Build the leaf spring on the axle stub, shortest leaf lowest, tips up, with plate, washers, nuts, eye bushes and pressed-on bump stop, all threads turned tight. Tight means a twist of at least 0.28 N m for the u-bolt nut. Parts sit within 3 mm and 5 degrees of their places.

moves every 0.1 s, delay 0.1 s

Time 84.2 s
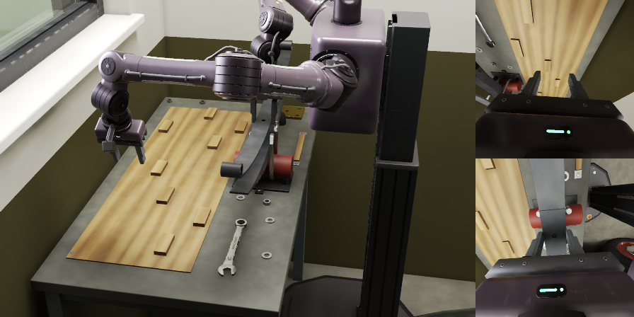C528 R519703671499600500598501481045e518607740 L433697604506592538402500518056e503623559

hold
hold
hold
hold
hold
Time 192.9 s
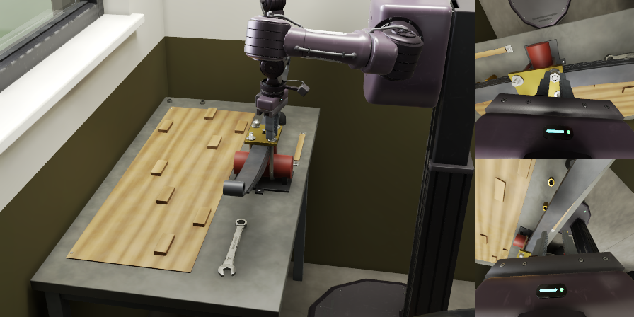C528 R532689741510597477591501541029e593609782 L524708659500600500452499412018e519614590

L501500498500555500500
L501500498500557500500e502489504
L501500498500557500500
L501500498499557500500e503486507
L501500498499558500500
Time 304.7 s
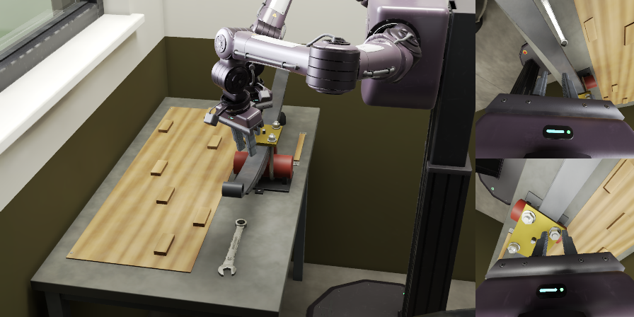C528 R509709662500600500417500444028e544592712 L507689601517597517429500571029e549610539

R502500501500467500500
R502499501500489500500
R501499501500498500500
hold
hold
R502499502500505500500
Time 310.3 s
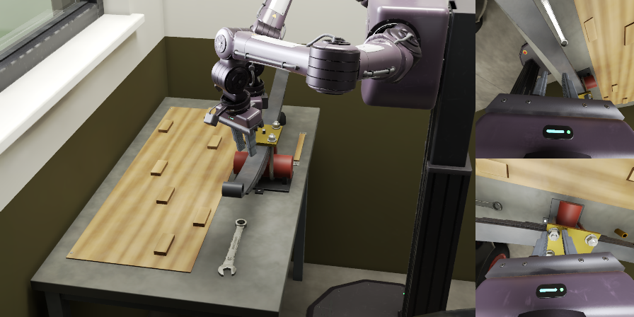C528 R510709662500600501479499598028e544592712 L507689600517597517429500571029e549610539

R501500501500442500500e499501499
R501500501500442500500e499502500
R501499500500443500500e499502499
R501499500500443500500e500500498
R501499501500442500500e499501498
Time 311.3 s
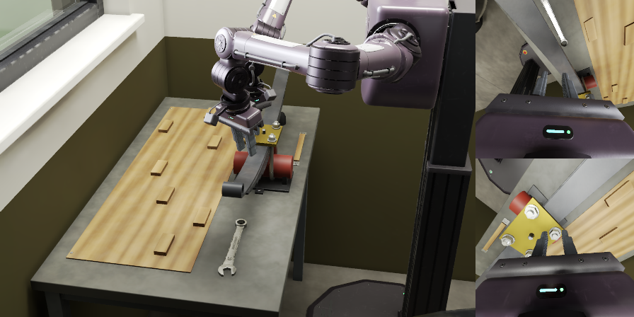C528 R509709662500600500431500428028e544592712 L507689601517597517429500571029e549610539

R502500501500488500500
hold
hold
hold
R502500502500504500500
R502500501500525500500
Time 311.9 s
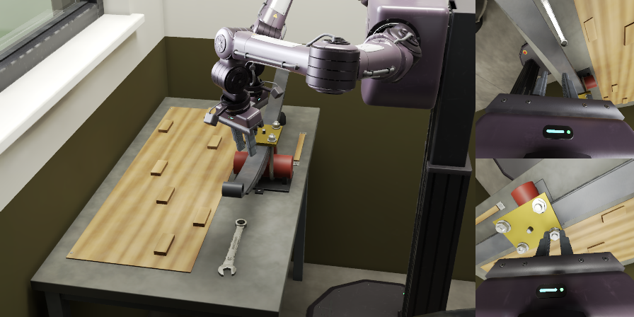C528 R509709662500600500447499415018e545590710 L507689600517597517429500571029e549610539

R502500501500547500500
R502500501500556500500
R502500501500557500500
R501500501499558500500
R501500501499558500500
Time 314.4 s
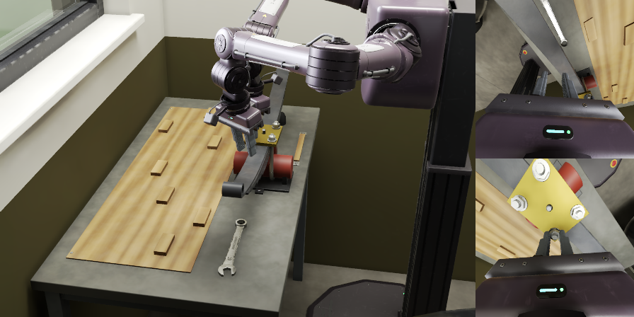C528 R509709661500600500555500417018e539612724 L507689600517597517429500571029e549610539

hold
R502499501500499500500
hold
R501499500500496500500
R501499500500476500500e500493494
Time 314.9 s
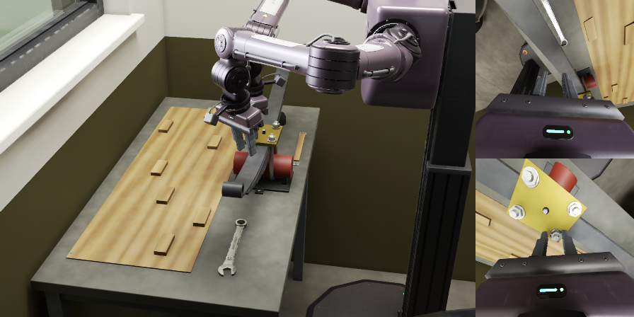C528 R509709662500600500546500411028e539612724 L507689601517597517429500571029e549610539

R502500500500454500500
R502500501500444500500e502484490
R501499501500442500500
R501498501500442500500e504482489
R502499501500443500500
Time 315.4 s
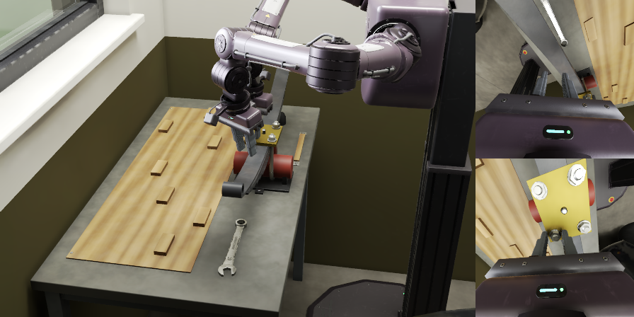C528 R509709662500600500596500471028e540605721 L507689601517597517429500571029e549610539

R501499501500443500500
R501499501500442500500e504484487
R501499501500442500500
R502500500500443500500e506484485
R502500501500443500500e504491490
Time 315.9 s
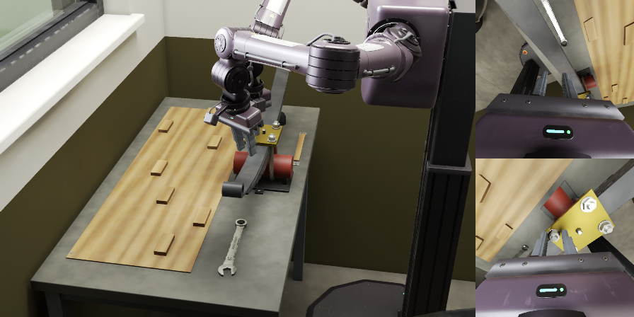C528 R509709662500600501570499572028e543596715 L507689601517597517429500571029e549610539

R501499501500442500500e502496495
R501499501499443500500e500499498
R501499501500443500500e499501499
R501499501500442500500e499502499
R501500500500442500500e499503500
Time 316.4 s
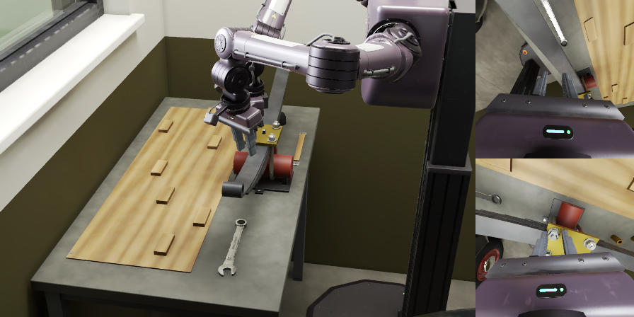C528 R509709662500600500469500595028e544593712 L507689601517597517429500571029e549610539

R501499501500443500500e500501498
R501499501500443500500e500500498
R502499501500442500500e499502499
R502500501500442500500e498503500
R501500501500442500500e498503499
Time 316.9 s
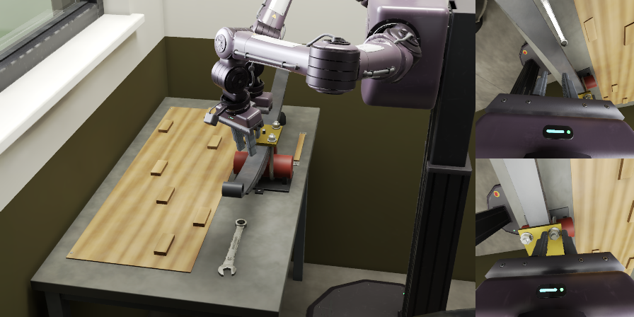C528 R509709662500600500401500516028e544593712 L507689600517597517429500571029e549610539

R501499501500443500500e500500497
R501499500500443500500e500500497
R501499500500446500472
R501499501500466500500
R502499501
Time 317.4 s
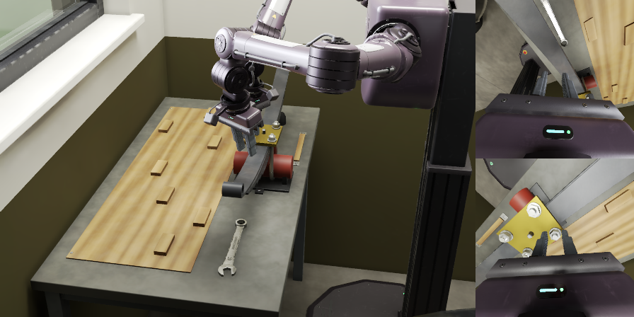C528 R509709662500600500438500422028e545591711 L507689601517597517429500571029e549610539

hold
R502500502500500500500
hold
hold
hold
R502500501500524500500
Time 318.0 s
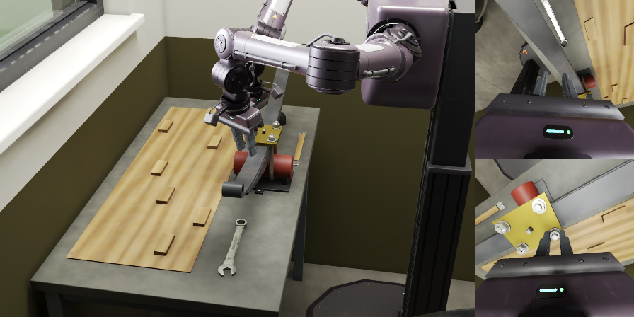C528 R509709662500600500447500415018e545591710 L507689600517597517429500571029e549610539

R502500501500548500500
R502500501500556500500
R502500501499556500500
R502500501499556500500
R501500501500556500500
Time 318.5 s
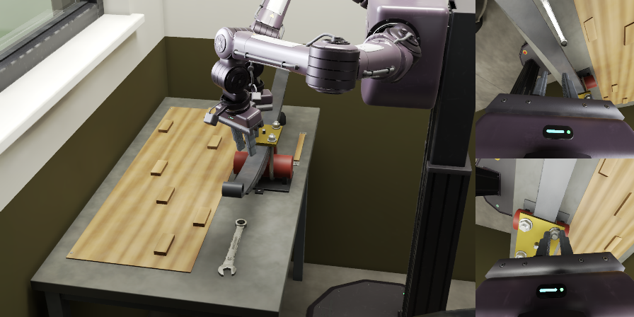C528 R509709662500600500401500488018e542597716 L507689601517597517429500571029e549610539

R501500501500556500500
R501500501499556500500
R500500501499556500500
R500500501500556501500
R500500501500556501500
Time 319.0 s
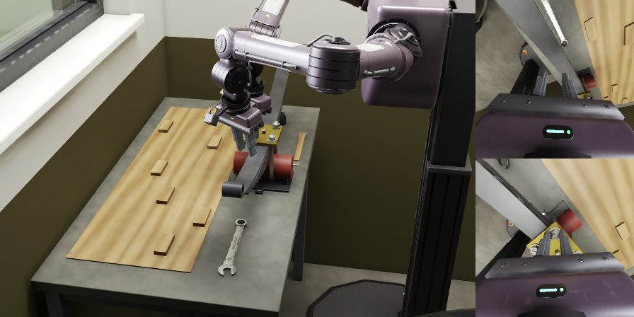C528 R510709662500600500441500580018e539607722 L507689600517597517429500571029e549610539

R500500501500556501500e498513505
R499500502500556501500e499505500
R499500502500556501500e499504499
R499500502500557501500e499502498
R499500503500557501500e500501500
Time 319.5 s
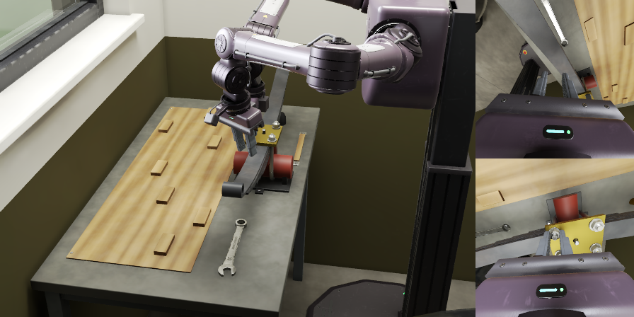C528 R510709661500600500541500591018e539613724 L507689600517597518429500571029e549610539

R500500503500556501500e500499498
R500500503500556501500e500500499
R500500503500556501500e500498499
R500500504500555500500
R501500504501545500500e499501497
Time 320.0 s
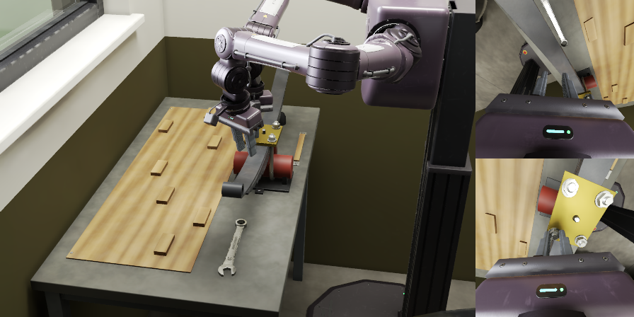C528 R510710661500600499599500510018e539612724 L507689600517597517429500571029e549610539

R501500504501535500500e500496497
R501500503501530500500e499502497
R501500503501527500500e499503498
R501499503500518500500
hold
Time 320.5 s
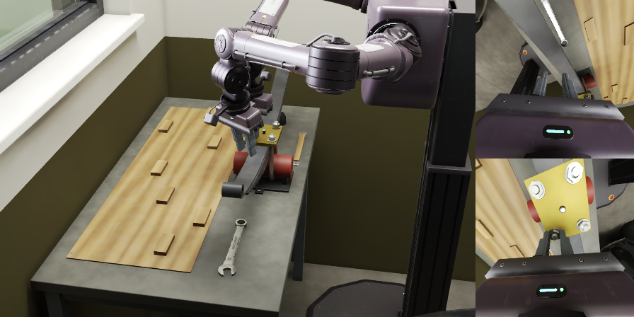C528 R509710661500600500589500455019e538613724 L507689601517597517429500571029e549610539

hold
hold
R501499502501502500510
hold
hold
hold
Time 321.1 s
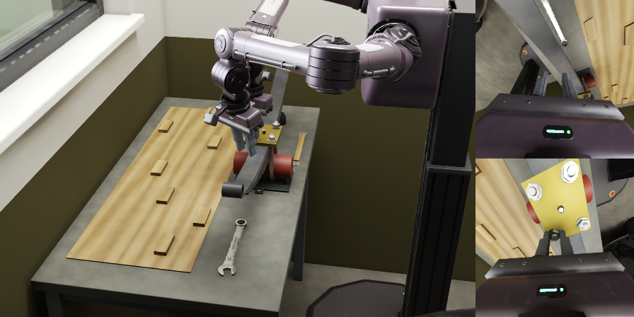C528 R510710661501600500588499453019e538613724 L507689601517597517429500571029e549610539

hold
hold
hold
R501500501
hold
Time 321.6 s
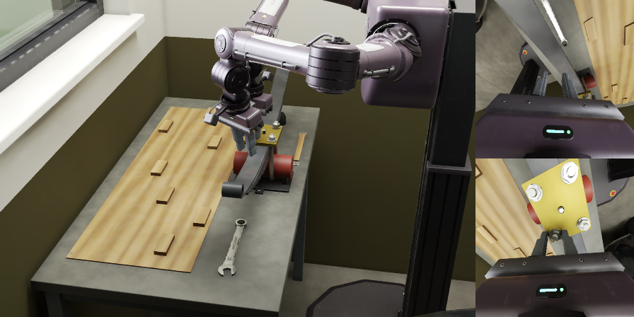C528 R509709662500600500587500452029e538613724 L507689601517597517429500571029e549610539

hold
hold
R502489501
R502480504500498501500e504486504
R505481517500493501500e507485514
R508489531500487500500e510489526
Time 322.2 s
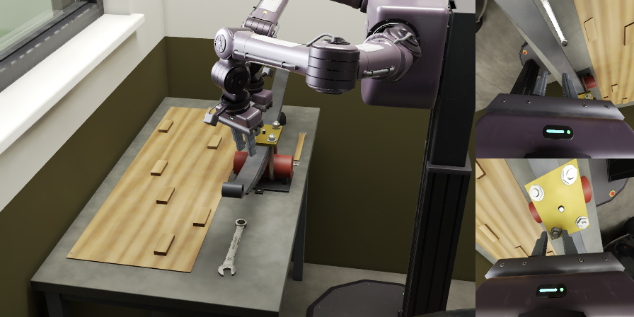C528 R509705662500600500588500453029e539610725 L507689600517597517429500571029e549610539

R509496538499485499500e512492530
R509501537500486500500
R507502530500488500500
R505501521500491500500
R504500510500495500500
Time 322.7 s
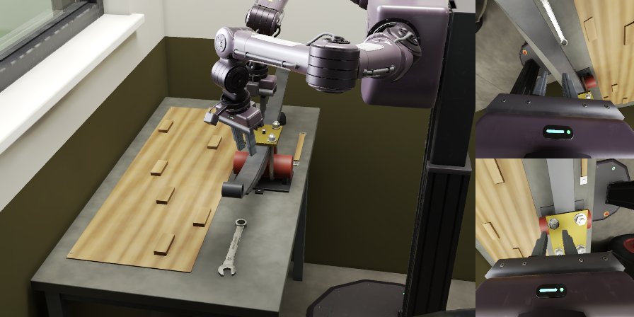C528 R513703680500600500597500475029e545606740 L507689601517597517429500571029e549610539

hold
hold
hold
R501506501500502500500
R501512501500504500500
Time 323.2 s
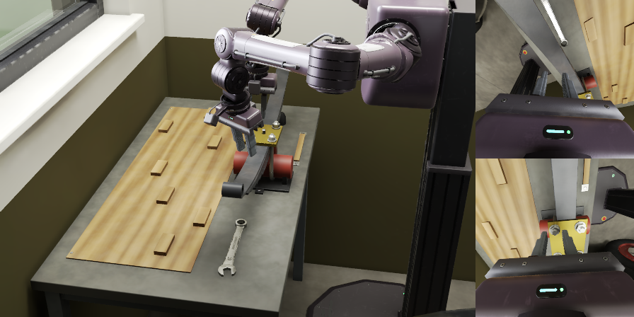C528 R513704682500600500598500480029e547606743 L507689600517597517429500571029e549610539

R501514500500504500500
R501512500500504500471
R501507500
hold
hold
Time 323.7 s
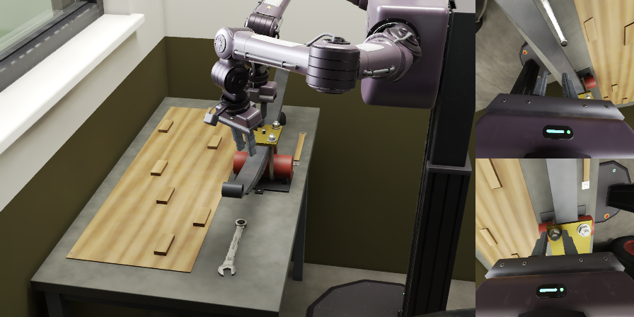C528 R513710682500600500596500474029e545610742 L507689601517597517429500571029e549610539

hold
hold
R501499501500502500500
R501499501500510500500
R501499501500519500500
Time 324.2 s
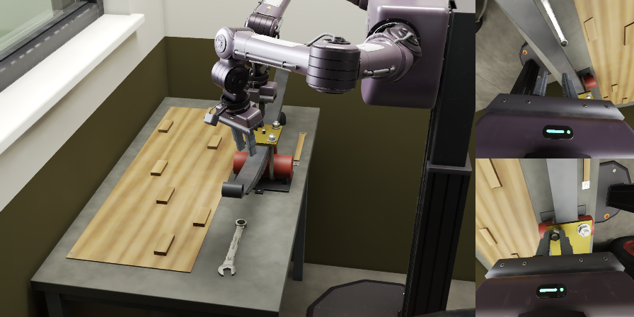C528 R513710682500600500596500474018e545610742 L507689601517597517429500571029e549610539

R501499501500524500500
R501499501500523501500e499503499
R501499501500515501500
hold
hold
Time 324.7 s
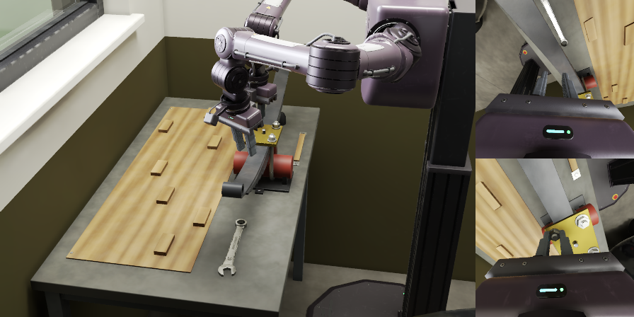C528 R513710682500600500583500444018e545611742 L507689601517597517429500571029e549610539

R501499501500512500500
R501499501500521500500
R501499501500525500500
R501499501500524500500e499500498
R501499501500516500500
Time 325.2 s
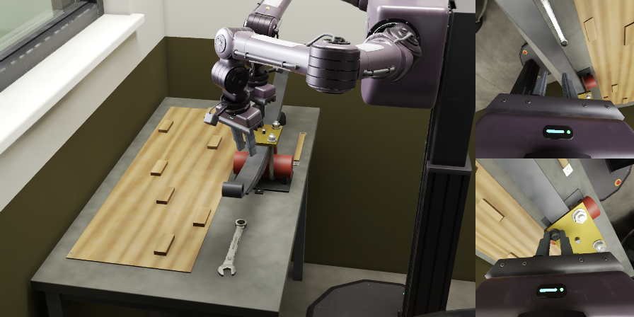C528 R513710682500600500568500426018e545613743 L507689601517597517429500571029e549610539

hold
hold
hold
R501499501500502501511
hold
hold
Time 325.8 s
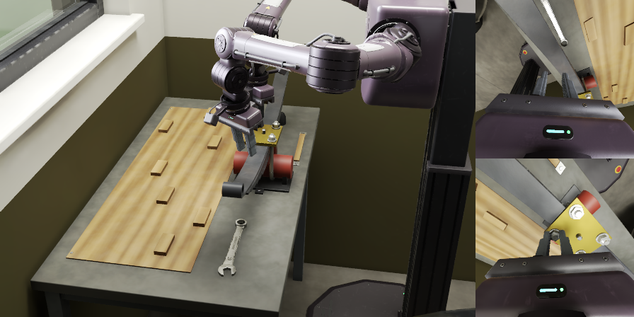C528 R513710682500600500558500419018e545613743 L507689601517597517429500571029e549610539

hold
R501499501500502500500
hold
hold
hold
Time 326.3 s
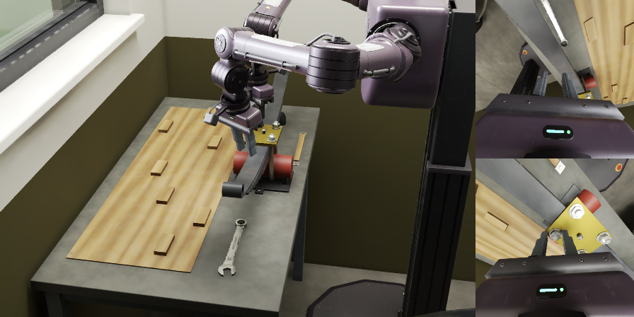C528 R513710682500600500557500418029e545613743 L507689601517597517429500571029e549610539

R502486499500498500500e501488496
R503474497500494500500e504474494
R506473490500484500500e503473490
R510478482500474500500e500480486
R512485476500468500500
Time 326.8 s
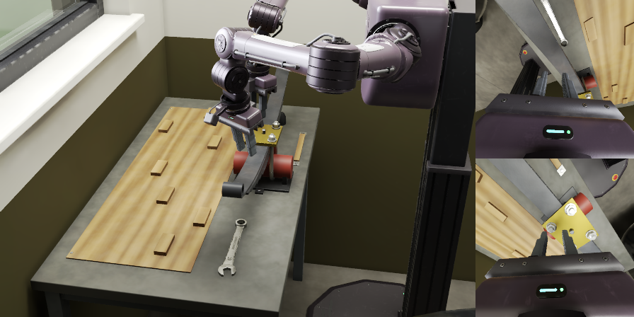C528 R515700679500600500570500429029e546604741 L507689601517597517429500571029e549610539

R514494473500467500500
R515506469500468500500
R516513467500471500500
R513514472500476500500
R510510480500483500500e494501480
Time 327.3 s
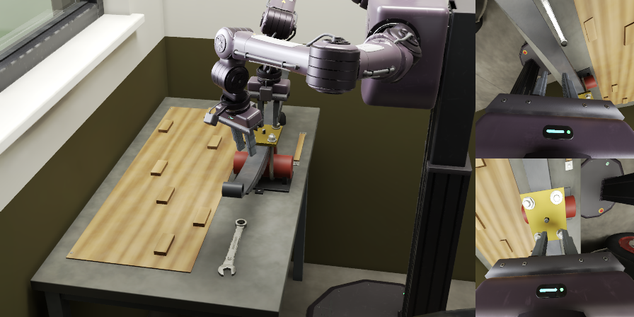C528 R522702663500600501598500479029e543601729 L507689600517597517429500571029e549610539

R506505491499491500500
hold
hold
hold
R501505500
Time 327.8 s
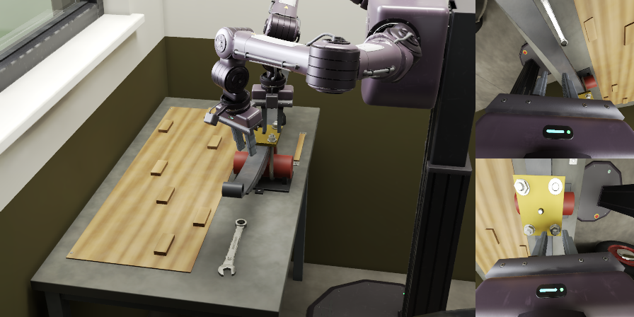C528 R524704659500600500600500491029e541601724 L507689601517597517429500571029e549610539

R501511500501501500500
R501514500
R501513500500501501471
R502507501
hold
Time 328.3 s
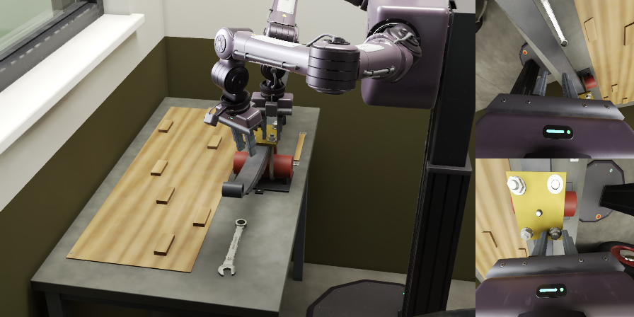C528 R524710659500600501599500490029e540605722 L507689600517597517429500571029e549610539

hold
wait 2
R501499501500502500500
R500499501500510500500
R500499501500519500500
R500499501499524500500
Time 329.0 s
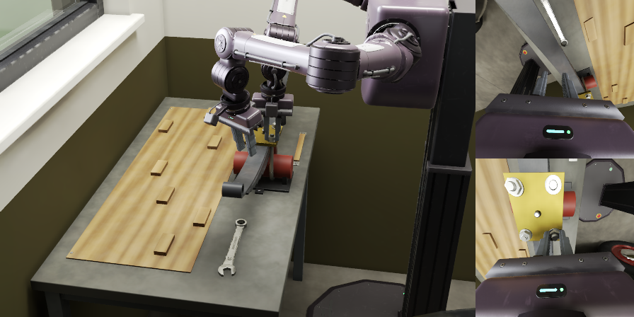C528 R524710659500600501599500485018e540606722 L507689600517597517429500571029e549610539

R501499501499524500500e499506501
R501499501500516500500
hold
hold
hold
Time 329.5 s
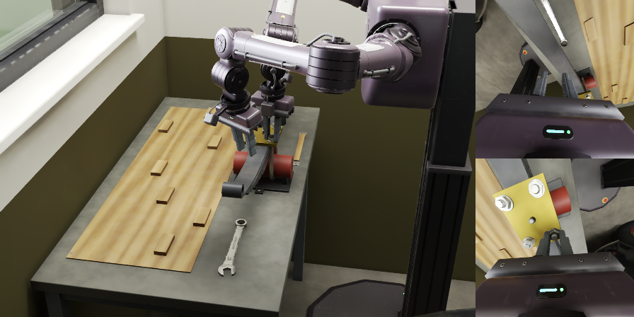C528 R524710659501600500591500458018e539608723 L507689601517597517429500571029e549610539

R501499501500502501511
hold
hold
hold
hold
R501500501500501500500
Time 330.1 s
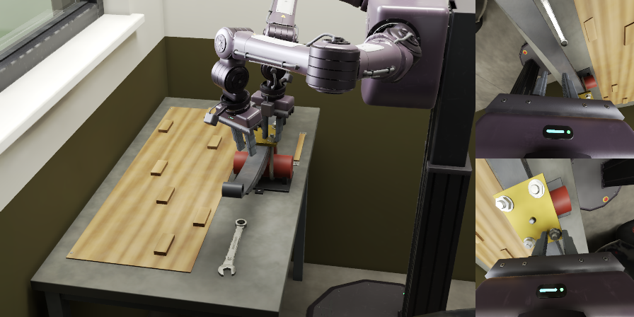C528 R524710659500600500590500457029e540608723 L507689601517597517429500571029e549610539

hold
hold
R502499500
hold
hold
R501489502
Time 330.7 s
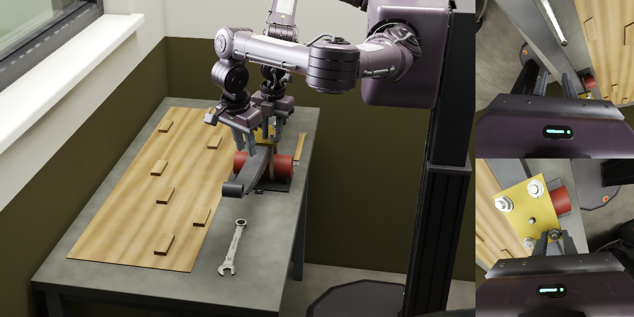C528 R524710659500600500590500456029e539608723 L507689601517597517429500571029e549610539

R502480505
R505482517500503500500
R508489530500506500500
R509496538500507500500
R508501538500506500500e513498531
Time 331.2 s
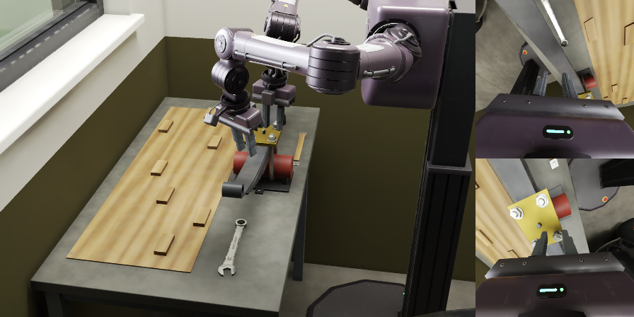C528 R525703665500600501588500452029e542604731 L507689600517597518429500571029e549610539

R507502530500505500500e512497525
R506501520500504500500
R504500510
hold
R501500501
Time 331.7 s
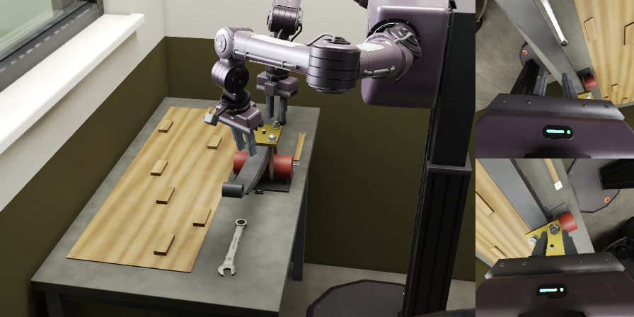C528 R528704679500600500584500445029e548604743 L507689601517597517429500571029e549610539

hold
hold
hold
R501505501500498500500
R501511501500496500500
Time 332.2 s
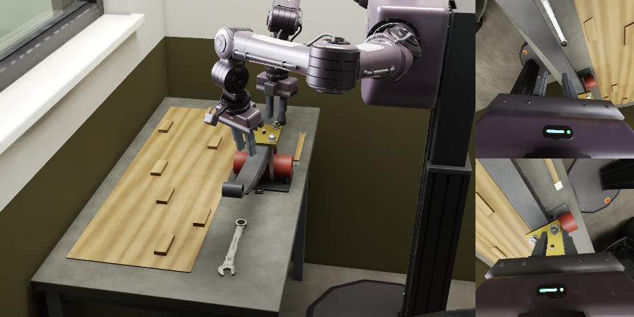C528 R528704679500600500584500445029e548604744 L507689601517597517429500571029e549610539

R501513501500496500500
R501512501500497500471
R501507501499498501500
hold
R502499501500500500500
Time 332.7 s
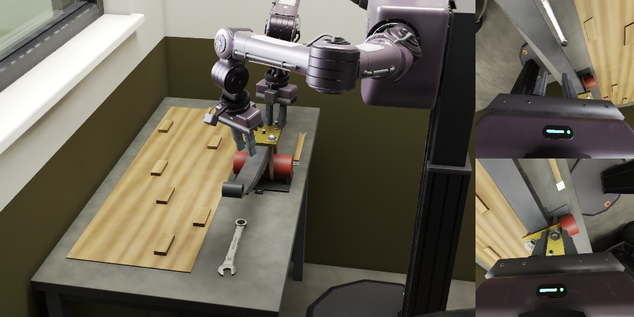C528 R528710679500600500587500450029e546607743 L507689600517597517429500571029e549610539

hold
hold
R501499501500501500500
R500499501500509500500
R500499501500518500500
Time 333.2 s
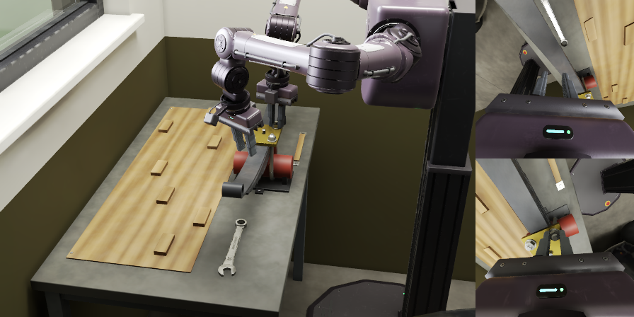C528 R528710679500600500586500449018e546607743 L507689601517597517429500571029e549610539

R500499501500523501500
R500499501500523501500e499504500
R500499501500515501500
hold
hold
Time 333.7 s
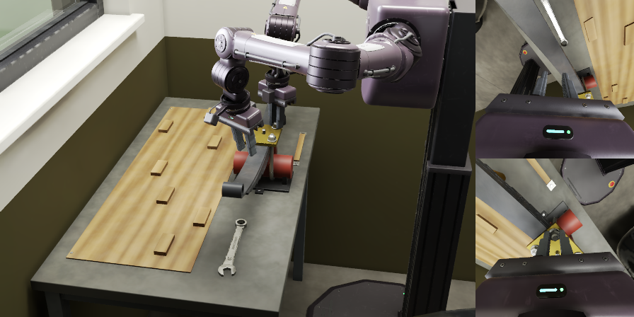C528 R528710680500600500566500425018e546609744 L507689601517597517429500571029e549610539

R500499501500510500500
R500499501500519500500
R500499501500522501500
R500499501500521501500
R500499501500515501500
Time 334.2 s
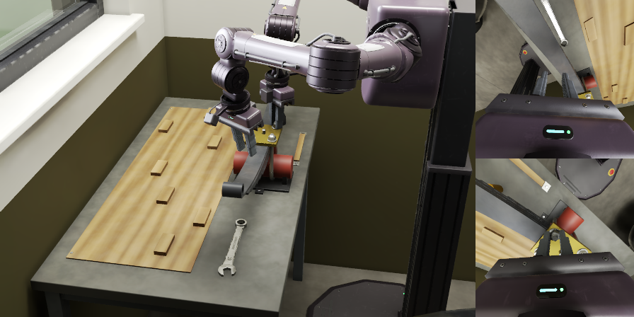C528 R528710679500600500550500413018e546611744 L507689600517597517429500571029e549610539

hold
hold
hold
R500499501500502500511
Re500496499
hold
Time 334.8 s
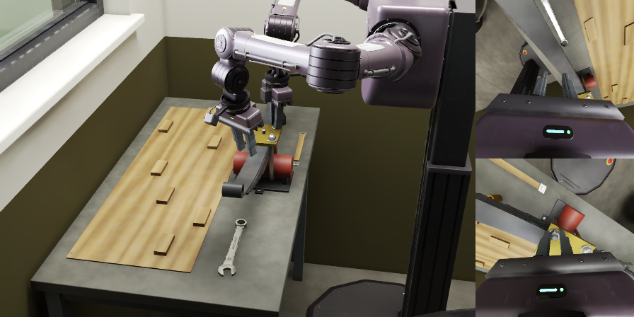C528 R528710679501600500540500408018e546612745 L507689601517597517429500571029e549610539

R500499501500502501500
hold
hold
hold
hold
R501487499500498500500
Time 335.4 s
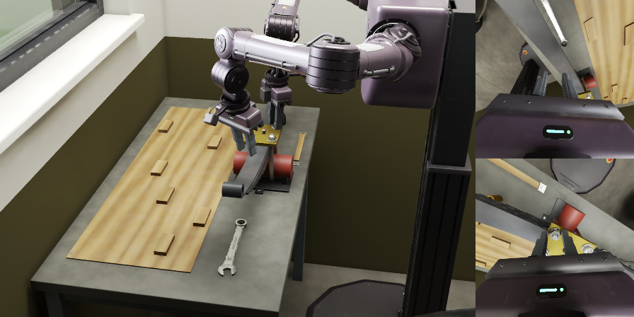C528 R527710680500600500538500408029e546611744 L507689601517597517429500571029e549610539

R497475496500494500500
R487478487500484500500
R478488478500473500500
R474497474500468500500
R474503476500467500500e489494466
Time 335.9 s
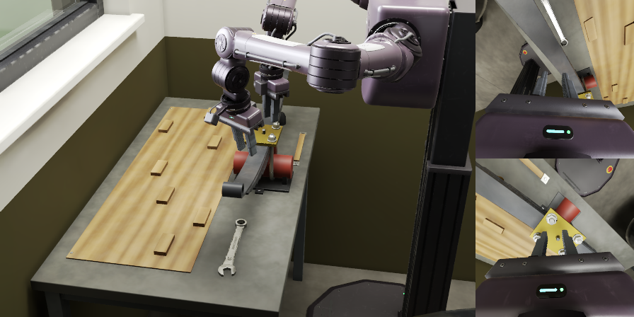C528 R522702674500600500559500419029e545606739 L507689601517597517429500571029e549610539

R478505480500467500500
R482503484500469501500
R487501488500475501500
R492500492500482500500
R496500497500491500500
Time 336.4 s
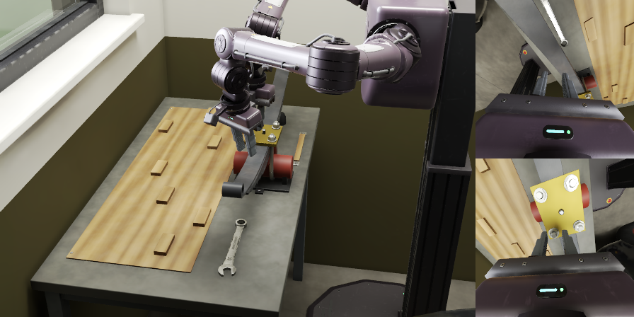C528 R510704663500600500594500465029e541604724 L507689600517597517429500571029e549610539

hold
hold
hold
R502506500
R502512500499501501500
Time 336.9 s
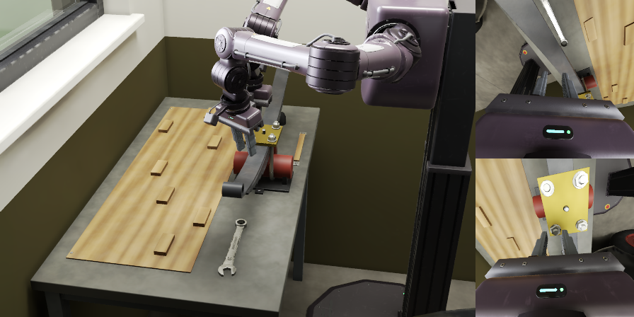C528 R509704662500600500596500472029e541604722 L507689601517597517429500571029e549610539

R502514500
R501512500500501500471
R501507500
R501501501500501500500
R502499501
